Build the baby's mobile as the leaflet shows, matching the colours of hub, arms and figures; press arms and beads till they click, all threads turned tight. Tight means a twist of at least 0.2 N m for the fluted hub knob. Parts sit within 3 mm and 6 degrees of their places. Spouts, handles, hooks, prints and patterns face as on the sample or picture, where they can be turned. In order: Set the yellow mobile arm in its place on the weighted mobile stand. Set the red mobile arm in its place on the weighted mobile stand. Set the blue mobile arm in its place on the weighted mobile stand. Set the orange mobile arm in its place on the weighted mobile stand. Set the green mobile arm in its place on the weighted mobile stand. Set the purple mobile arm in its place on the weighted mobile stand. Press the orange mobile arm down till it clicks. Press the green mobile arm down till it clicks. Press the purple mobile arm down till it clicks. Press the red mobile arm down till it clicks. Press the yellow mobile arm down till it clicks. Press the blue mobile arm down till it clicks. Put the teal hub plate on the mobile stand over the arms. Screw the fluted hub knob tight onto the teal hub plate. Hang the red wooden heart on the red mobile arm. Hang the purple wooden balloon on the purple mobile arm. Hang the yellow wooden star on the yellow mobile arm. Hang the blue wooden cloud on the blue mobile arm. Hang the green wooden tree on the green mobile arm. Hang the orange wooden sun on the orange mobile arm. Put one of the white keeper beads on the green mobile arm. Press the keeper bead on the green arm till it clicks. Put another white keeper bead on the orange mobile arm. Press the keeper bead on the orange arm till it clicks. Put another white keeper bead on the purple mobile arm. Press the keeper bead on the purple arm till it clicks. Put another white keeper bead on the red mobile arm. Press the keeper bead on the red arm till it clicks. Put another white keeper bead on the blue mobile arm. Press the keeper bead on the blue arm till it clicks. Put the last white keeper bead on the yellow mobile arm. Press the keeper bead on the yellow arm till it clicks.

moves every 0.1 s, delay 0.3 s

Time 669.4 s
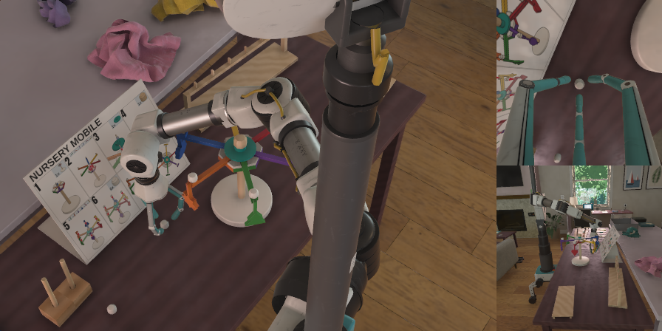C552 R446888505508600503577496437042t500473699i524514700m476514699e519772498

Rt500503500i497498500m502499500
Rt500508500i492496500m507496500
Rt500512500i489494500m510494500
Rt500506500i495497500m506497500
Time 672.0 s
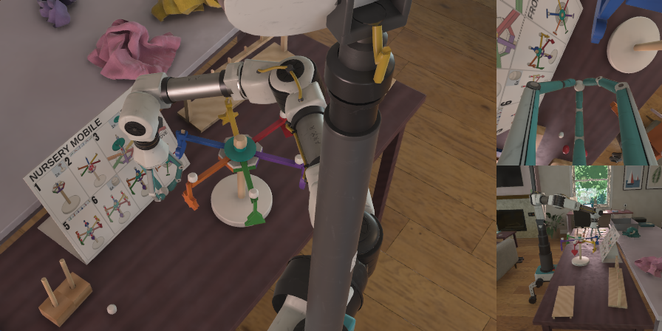C552 R448862511508600504577496436017t500485699i513508699m487508699e527760500

R512435521
R512436521500502499500e509478499
R515439524e508479499
R516447528500502500500e507483499
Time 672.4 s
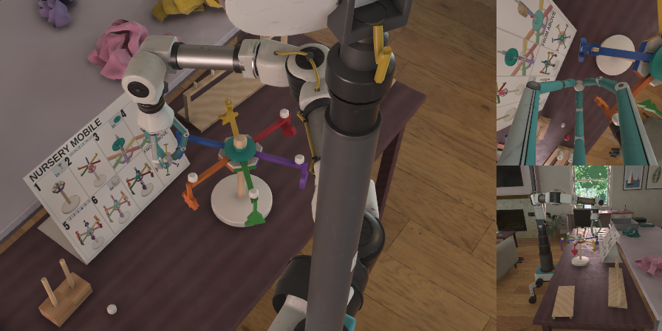C552 R453838520508600503576496435017t500485699i513508699m487508699e534753501

R517471529e508491499
R515496527e506501500
R511512518
R506515509
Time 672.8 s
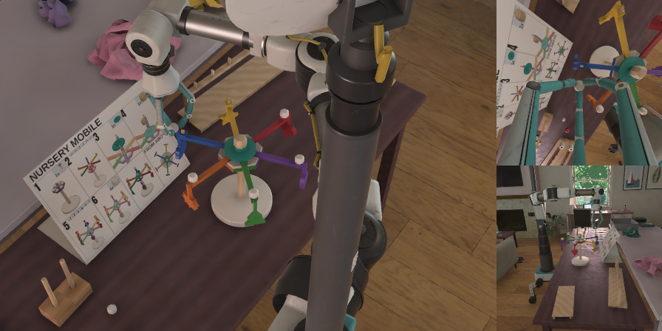C552 R458818529508600503574496433017t500485699i513508699m487508699e538745501

R502511502
R501506499
hold
hold
